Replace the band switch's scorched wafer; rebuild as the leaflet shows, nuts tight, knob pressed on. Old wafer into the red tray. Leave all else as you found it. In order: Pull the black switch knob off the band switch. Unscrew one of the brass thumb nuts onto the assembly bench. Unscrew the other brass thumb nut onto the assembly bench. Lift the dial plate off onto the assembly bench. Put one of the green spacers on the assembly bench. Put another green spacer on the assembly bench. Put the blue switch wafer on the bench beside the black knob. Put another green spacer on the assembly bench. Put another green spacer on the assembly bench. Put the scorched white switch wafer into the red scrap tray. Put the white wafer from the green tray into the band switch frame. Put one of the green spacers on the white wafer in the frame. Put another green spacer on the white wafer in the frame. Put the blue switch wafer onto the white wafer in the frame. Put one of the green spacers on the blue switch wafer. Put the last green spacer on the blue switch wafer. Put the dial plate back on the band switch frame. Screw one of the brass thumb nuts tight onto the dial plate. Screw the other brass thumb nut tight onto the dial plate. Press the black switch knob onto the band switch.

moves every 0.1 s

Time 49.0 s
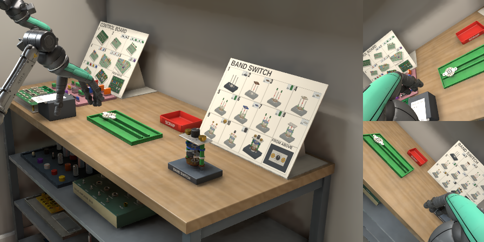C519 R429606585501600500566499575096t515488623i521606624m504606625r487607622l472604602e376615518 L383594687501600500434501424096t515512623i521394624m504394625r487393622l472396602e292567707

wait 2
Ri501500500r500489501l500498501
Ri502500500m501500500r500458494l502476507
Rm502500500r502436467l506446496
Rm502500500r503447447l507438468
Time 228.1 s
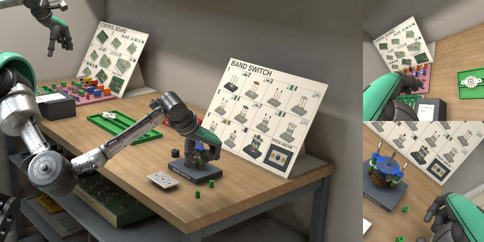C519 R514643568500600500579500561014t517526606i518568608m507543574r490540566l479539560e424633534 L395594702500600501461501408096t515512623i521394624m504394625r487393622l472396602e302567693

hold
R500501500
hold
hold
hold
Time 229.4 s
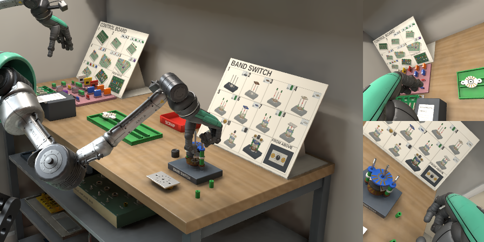C519 R514631568500600500579500561014t517526606i518568608m507543574r490540566l479539560e428628534 L395594702500600501461501408096t515512623i521394624m504394625r487393622l472396602e302567693

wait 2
Rt500499502i499501502
Rt500494509i499508510m499501511r500499505l500500501
Rt500481517i500522517m498510532r499501525l501497513
Rt499469516i501529514m498538547r496527551l499509537
Rt501468508i504525506m498560538r496557550l494541547
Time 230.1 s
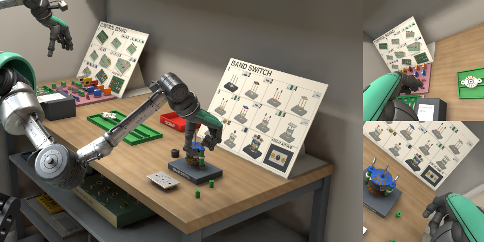C519 R514631568500600500579500561047t518509623i517590625m505552606r489541592l480536575e428628534 L395594702500600501461501408096t515512623i521394624m504394625r487393622l472396602e302567693

Rt498480500i504513500m499546520r498558531l492563530
Rt498491498i503508499m500527503r501539507l494553508
Rm500512500r501520498l498528495
Rr500511498l500510496
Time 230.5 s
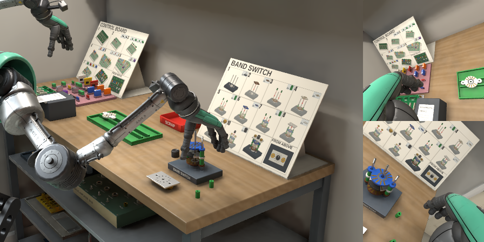C519 R514631568500600500579500561096t516489623i521605625m504600626r488598623l472596606e428628534 L395594702500600501461501408096t515512623i521394624m504394625r487393622l472396602e302567693

R499499504t500510501i500492501m500493500r500497499l501491504
R499497513t500516502i500488501r500489500l501492504
R498495526t500515501m500489499r500488500l501491504
R498492540t500512500i501495499m500490500r500489500l500496501
